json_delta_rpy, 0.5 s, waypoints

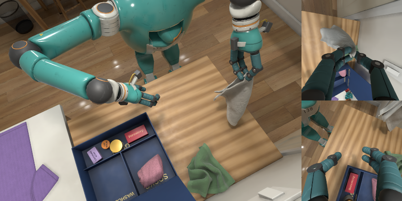R 421 -181 214, -12 58 -81, 88 43 18, 51, tips 0 -34 146, 12 33 147, -12 33 147. L 535 106 345, 50 7 -86, 85 11 51, 1, tips 0 11 146, 12 -8 148, -12 -7 147. Base. Camera 719 -217 852, -39 5 -92, 34 94 -9

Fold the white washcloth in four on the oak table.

{"right": {"position": {"x": -21.1, "y": 26.1, "z": -10.6}, "rotation": {"roll": 8.0, "pitch": 5.5, "yaw": -16.1}, "thumb": {"thumb_x": 0.0, "thumb_y": -0.2, "thumb_z": 0.0}, "index": {"index_x": 0.0, "index_y": 0.9, "index_z": 0.1}, "middle": {"middle_x": 0.0, "middle_y": 0.0, "middle_z": 0.5}}, "left": {"position": {"x": -39.0, "y": 0.6, "z": 29.1}, "rotation": {"roll": -0.6, "pitch": 2.7, "yaw": -2.9}, "grip": 0.00, "thumb": {"thumb_x": 0.0, "thumb_y": -14.9, "thumb_z": -6.6}, "index": {"index_x": 0.0, "index_y": 12.8, "index_z": -5.9}, "middle": {"middle_x": 0.0, "middle_y": 9.8, "middle_z": -4.5}}}
